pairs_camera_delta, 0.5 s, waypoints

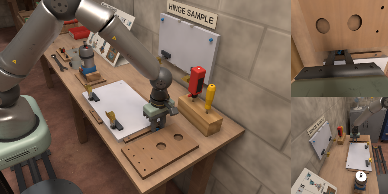R 48 120 872, -1 81 58, -83 32 -46, 29. Camera 624, 1 -81 -58

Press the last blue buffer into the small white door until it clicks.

position x=+0 y=+7 z=+5
